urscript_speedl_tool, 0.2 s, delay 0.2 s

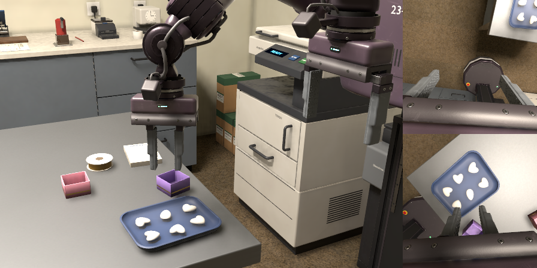R -62 336 706, 0 99 -12, -100 1 8, 33. L 200 216 593, 0 100 0, -48 0 88, 110. Camera 444, 0 37 93, 100 0 0

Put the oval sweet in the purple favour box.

speedl(in_tool([-0.001, -0.003, 0.030, 0.00, 0.00, 0.00]), a=5) # right
rq_move(179) # right
speedl(in_tool([0.000, 0.000, 0.000, 0.00, 0.00, 0.00]), a=5) # left
rq_move(0) # left
